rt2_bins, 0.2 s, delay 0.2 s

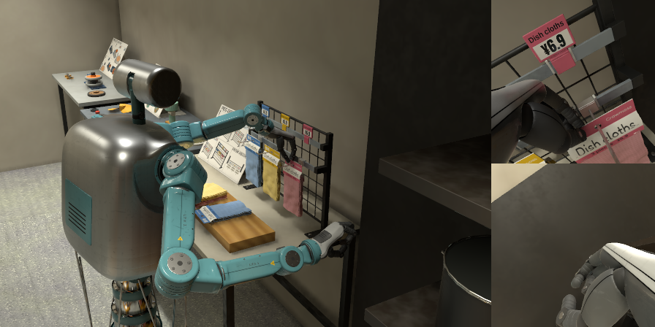R 378 -565 263, 81 -14 -57, 56 -10 82, 6, tips 18 32 107, 18 62 108, 6 43 74. L 675 -20 274, 4 -28 -96, -99 14 -8, 0, tips 16 -42 123, 21 -55 125, 4 -57 125. Base. Camera -649 -1354 1005, 59 71 -37, 77 -64 0

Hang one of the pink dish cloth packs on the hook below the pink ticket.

0 128 128 128 128 128 128 240 128 128 128 128 128 128 128 128 128 128 128 128 128 128 128 241 128 129 128 128 126 128 128 125 128 128 128 128
